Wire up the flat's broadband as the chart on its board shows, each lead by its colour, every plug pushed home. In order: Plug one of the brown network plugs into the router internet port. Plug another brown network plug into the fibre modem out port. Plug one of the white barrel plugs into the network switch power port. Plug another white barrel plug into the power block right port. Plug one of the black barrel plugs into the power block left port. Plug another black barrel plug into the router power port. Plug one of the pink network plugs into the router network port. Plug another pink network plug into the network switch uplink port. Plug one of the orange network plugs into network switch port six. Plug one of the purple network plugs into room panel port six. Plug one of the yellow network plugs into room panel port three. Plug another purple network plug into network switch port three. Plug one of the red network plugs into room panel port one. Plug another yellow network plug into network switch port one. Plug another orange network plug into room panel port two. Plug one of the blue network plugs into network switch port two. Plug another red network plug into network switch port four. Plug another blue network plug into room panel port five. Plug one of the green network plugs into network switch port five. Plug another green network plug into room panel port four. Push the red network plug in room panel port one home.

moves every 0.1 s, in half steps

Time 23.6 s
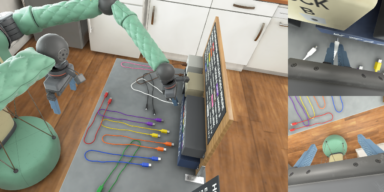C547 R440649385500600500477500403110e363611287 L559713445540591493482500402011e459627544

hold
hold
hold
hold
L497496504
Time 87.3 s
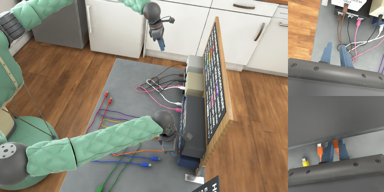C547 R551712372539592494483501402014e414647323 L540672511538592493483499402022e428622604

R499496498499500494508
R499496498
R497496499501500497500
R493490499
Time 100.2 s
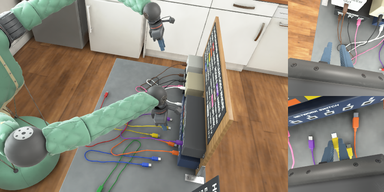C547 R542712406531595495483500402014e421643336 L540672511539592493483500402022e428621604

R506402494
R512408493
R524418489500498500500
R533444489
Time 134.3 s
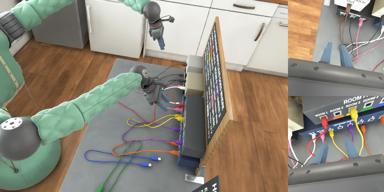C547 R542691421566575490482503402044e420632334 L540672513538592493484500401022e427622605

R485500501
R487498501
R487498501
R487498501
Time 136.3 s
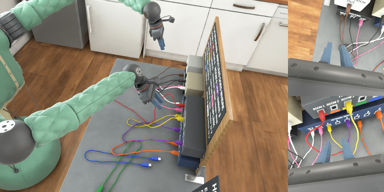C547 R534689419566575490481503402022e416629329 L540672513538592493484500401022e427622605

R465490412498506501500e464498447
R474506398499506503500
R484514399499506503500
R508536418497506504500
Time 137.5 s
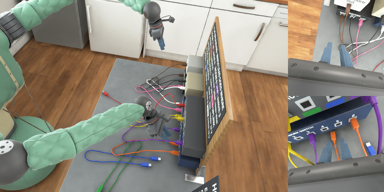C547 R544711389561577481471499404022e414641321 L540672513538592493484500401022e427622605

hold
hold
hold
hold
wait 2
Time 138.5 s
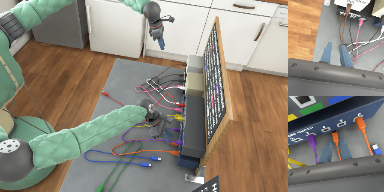C547 R548716390562576481471500404022e416645324 L540672513538592493484500401022e427622605

R520526491
R513516495
R506504499
hold
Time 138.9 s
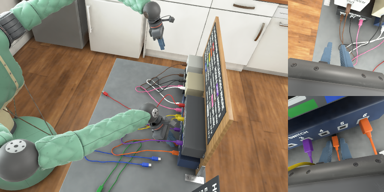C547 R552720389562576482472500404022e418648326 L540672513538592493484500401022e427622605

hold
R496498497500500500478
hold
hold
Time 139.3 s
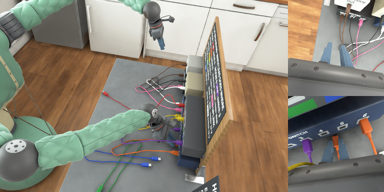C547 R552721389562576482472500404014e418648326 L540672513538592493484500401022e427622605

hold
R496496500
R476490506
R457478510500498500500
R451452511
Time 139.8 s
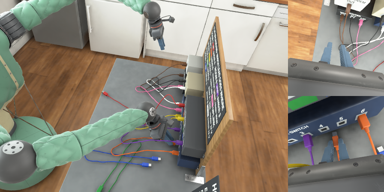C547 R548719390562576482472500404014e416646324 L540672513538592493484500401022e427622605

R459426509500496500500
R469410510501494502500e489460492
R477408508501494502500e492460498
R484410509500496500500e496460505
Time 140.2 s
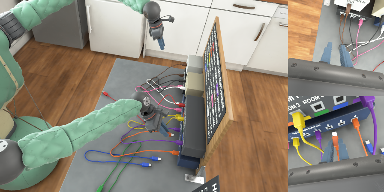C547 R541703392562577484475500403014e412637320 L540672513539592493484500401022e427622605

R488408516500496500500e498464508
R493416529500496500500
R497422545500494500500
R508448564500494500500
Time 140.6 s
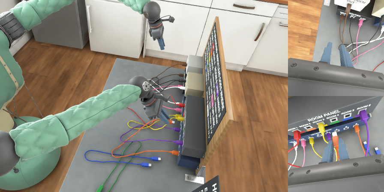C547 R540688397563576486478500402014e411628322 L540672513538592493484500401022e427622605

R516478575500496500500
R532510574500496500500
R541528557502496499500
R545530528
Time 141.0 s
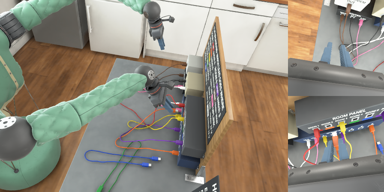C547 R546686412563577488482500402014e418629333 L540672513538592493484500401022e427622604

R538522507
R521508497
R505500497
hold
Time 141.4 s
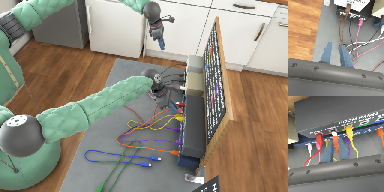C547 R552690413563577489482501402014e421632337 L540672513538592493484500401022e427622605

R497496499
hold
R502496499499498498500
R504496498499496498500
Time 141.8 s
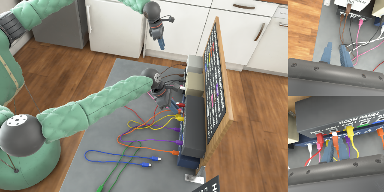C547 R552690414564576489483500402014e421632337 L540672513538592493484500401022e427622605

R505496497499496498500
R508496498
R508496498
R508496498
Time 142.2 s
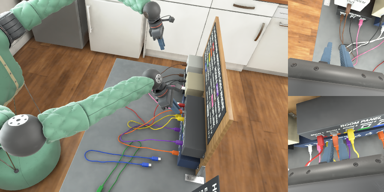C547 R554690413564576490484500401014e422633338 L540672513538592493484500401022e427622605

R510496497
R511496496
R511496496
R513496495
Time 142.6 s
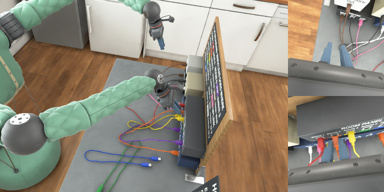C547 R556690413563577490484500401014e422633339 L540672513539592493484500401022e427622605

R517496493
R517496493
R513496495
hold
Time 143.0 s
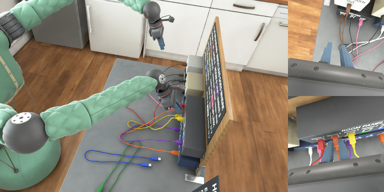C547 R557690413563577490484500401014e423634340 L540672513539592493484500401022e427622604

hold
R506496494
R500496496500500496510
R500496496500500496508
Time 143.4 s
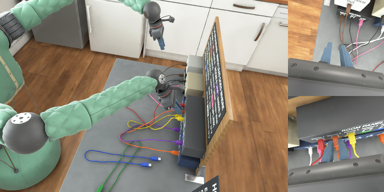C547 R557690413563577490484500401014e423633340 L540672513538592493484500401022e427622604

hold
hold
R493492499
R471474498
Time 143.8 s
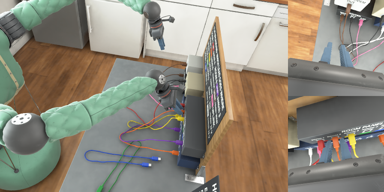C547 R557690413564576490484500401022e423633339 L540672513538592493484500401022e427622605

R448456492
R427464467501498497500
R420490441501496497500
R419510423e448506417
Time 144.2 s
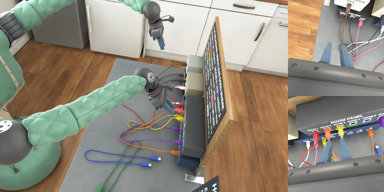C547 R544684407566575491485500401022e414629326 L540672513539592493484500401022e427622605

R422516420500496500500e445508421
R422518420499496498500
R423518422499496498500
R423518422500496500500
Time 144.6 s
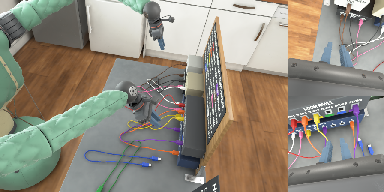C547 R528688391567574492488500401022e400630308 L540672513538592493484500401022e427622605

R422518420500496500500
R422520420500496500500
R426522424499496498500e432522439
R444536444e451524456
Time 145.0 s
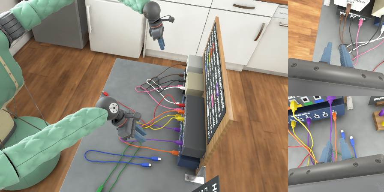C547 R515692376568573494491500400022e384633292 L540672513539592493484500401022e427622605

R465548465500498500500e476526477
R485538485500498500500e495526491
R495512496e505514502
R497496499
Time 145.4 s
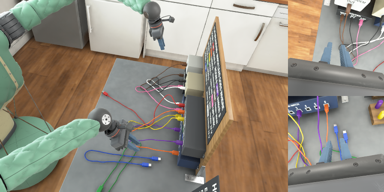C547 R509700370568573495492500400022e379637288 L540672513538592493484500401022e427622605

hold
hold
hold
R514512497
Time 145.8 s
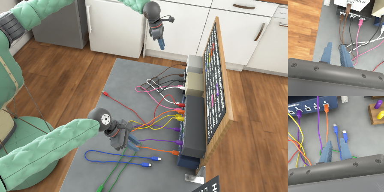C547 R508699370568573495492500400022e379636288 L540672513538592493484500401022e427622605

R530528497
R542544497
R548552496
R551554493
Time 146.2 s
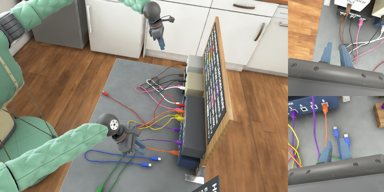C547 R517708369568573495492500400022e385641292 L540672513538592493484500401022e427622605

R549552494
R543546495
R535538497502500499500
R523524496
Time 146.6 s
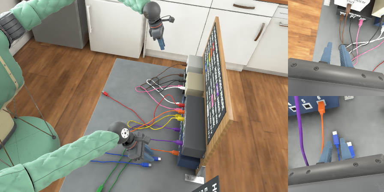C547 R526718369568573495492500400022e391647296 L540672513538592493484500401022e427622605

R514516497e525510521
Re518502515
R500498500
hold
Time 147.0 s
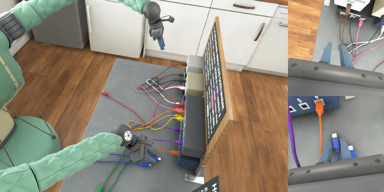C547 R529721368568573495492500400022e393647297 L540672513538592493484500401022e427622605

R499496498500500500478
hold
hold
hold
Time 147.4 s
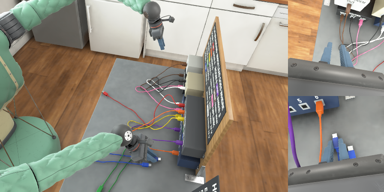C547 R529721368568573495492500400014e393647297 L540672513538592493484500401022e427622605

R497498499
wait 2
R491474500
R485450501
R475424505500502500500
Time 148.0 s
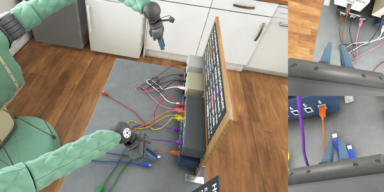C547 R527715369568573495492500400014e392645297 L540672513538592493484500401022e427622605

R470416507
R469410515500504500500
R476414522
R488428545
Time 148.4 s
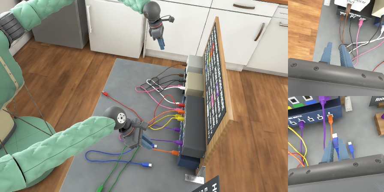C547 R522697373568573493490500401014e388637295 L540672513538592493484500401022e427622605

R503444567500502500500
R513462582500504500500e559480557
R520468587e562482564
R523474588500502500500e565488569
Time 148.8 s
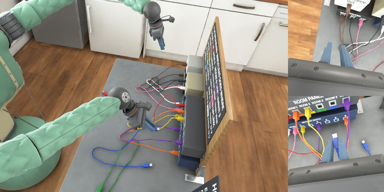C547 R525690389568573492488500401014e397631304 L540672513538592493484500401022e427622605

R524480585500502500500e564496570
R529482587e564496574
R533488585500502500500
R536494583500504500500
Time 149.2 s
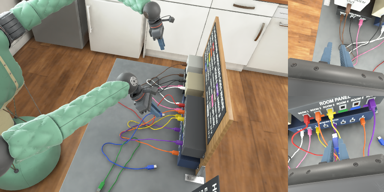C547 R532687407567574491487500401014e408628318 L540672513538592493484500401022e427622605

R538500582
R542516573501502497500
R542534555501502497500
R540558526
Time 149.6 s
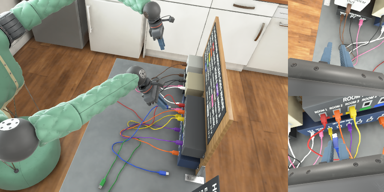C547 R541693421567573490485500401014e418631332 L540672513538592493484500401022e427622605

R537572500500502500500
R538572474
R541566462500502500500
R539550463
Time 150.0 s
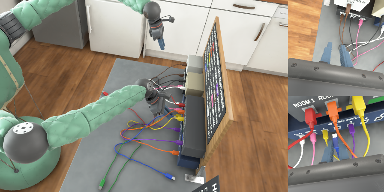C547 R549708416567573489483500401014e422640336 L540672513538592493484500401022e427622605

R531536474
R516514487
hold
R497496499
hold
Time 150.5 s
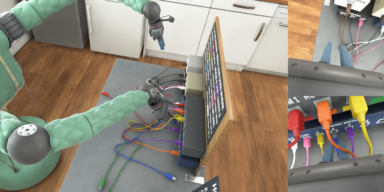C547 R553711414567573489483500401014e423643337 L540672513539592493484500401022e427622605

hold
hold
R502498499501502497500
R505498497500502496500
R508500498
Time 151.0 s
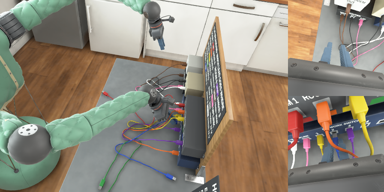C547 R554712414568572488482500402014e423644337 L540672513538592493484500401022e427622605

R510498497
R510496497
R511494494
R511496494
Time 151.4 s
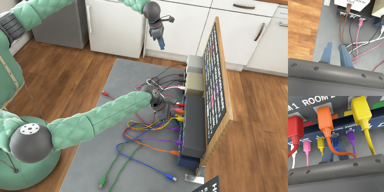C547 R556712414568572488483500402014e424645338 L540672513538592493484500401022e427622605

R511496496
R513496495
R515496494
R518496492
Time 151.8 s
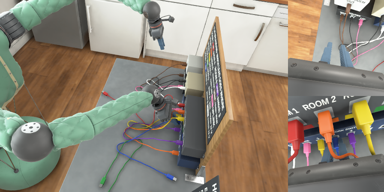C547 R557712413567573488482500402014e425645340 L540672513539592493484500401022e427622604

R519496494
R515496494
hold
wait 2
R507496496
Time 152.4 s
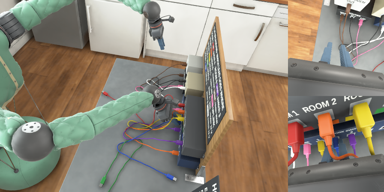C547 R558712413568573488482500402014e425645340 L540672513538592493484500401022e427622604

R501496497501500497510
R501496497499500498508
R501496497499500498500
hold
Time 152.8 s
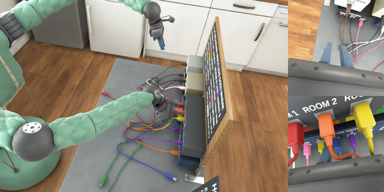C547 R558712413569572488482500402022e425645340 L540672513538592493484500401022e427622605

R495492498
R475472505
R453448510
R434426518
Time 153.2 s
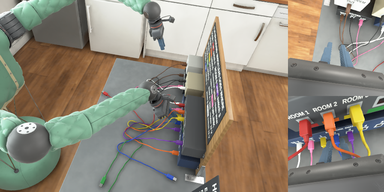C547 R554707414569572488482500402022e423642337 L540672513538592493484500401022e427622605

R427422524500502500500
R425428530500508500500
R427442529501518502500
R438462528501532502500e513470536
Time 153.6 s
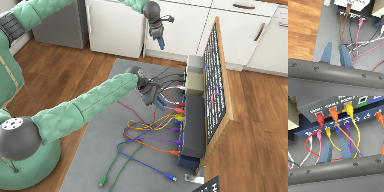C547 R537692421567572482474501403022e420632334 L540672513539592493484500401022e427622605

R445474525501544502500
R446482527501552502500
R447486524501556502500
R447484524498560501500
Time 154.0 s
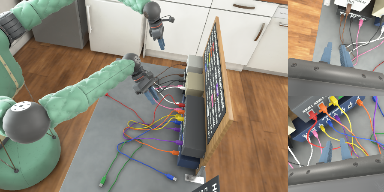C547 R527689426556573460441501420022e423626344 L540672513538592493484500401022e427622605

R447486524499564503500
R447486524501568502500
R447488524501572502500e527480599
R447488524501578502500e517442618
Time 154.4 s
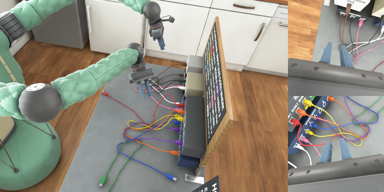C547 R518687430533573441413500451022e429624360 L540672513538592493484500401022e427622604

R448486526500580500500e509426628
R448494526502584499500e504436628
R448502526502586499500e504460619
R450510525503590501500e512506589
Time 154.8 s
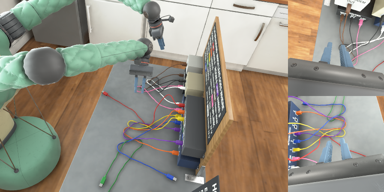C547 R506687437490573433401501516022e428608383 L540672513538592493484500401022e427621604

R453516526503592501500e526560543
R453522523503592501500e528578514
R453524523502588499500e521562505
R451522527502588499500e514550492
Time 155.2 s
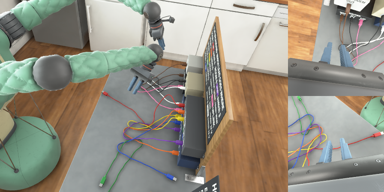C547 R499691441455574450426500567022e431616386 L540673513538592494484500401022e427621604

R451520527502586499500e512544475
R452522524502584499500e507540459
R454520525502580499500e502532449
R454522525502576499500e496524443
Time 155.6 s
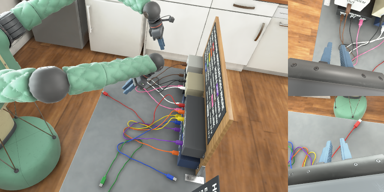C547 R488697448435575488482500598022e431619375 L540672513538592493484500401022e427621604

R454522525502572499500
R454522525502566499500
R454524525502562499500
R455526527500556500500
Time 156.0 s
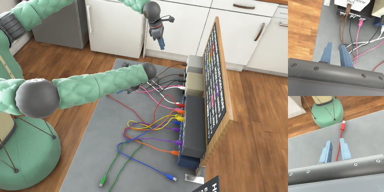C547 R479702453437575519528500596022e427619360 L540672513539592493484500401022e427622605

R457528526499554498500e486504453
R461532524501552497500e486502458
R469532519501546497500
R479522512502530499500
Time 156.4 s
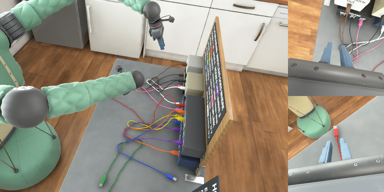C547 R472708458446576537557500582022e423617350 L540672513538592493484500401022e427622605

hold
R497500499
hold
hold
